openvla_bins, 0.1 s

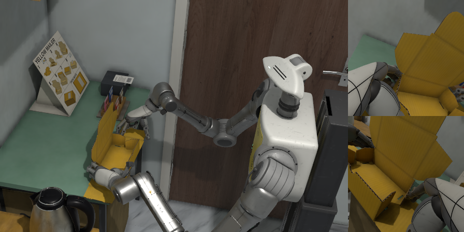R -170 92 2109, -12 90 43, -98 -4 -18, 104, tips 9 -10 133, 23 112 135, 7 113 135, -11 43 71. L -243 199 1925, 14 -13 98, 98 15 -12, 104, tips 8 14 129, 26 -120 129, 8 -121 129, -10 -119 128. Base. Camera 1347, 8 -81 -58

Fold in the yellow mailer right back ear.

128 129 126 132 121 124 255 128 128 128 128 128 128 128 128 128 128 128 128 128 128 128 128 128 128 253 128 128 128 128 128 128 128 128 128 128 128 128 128 128 128
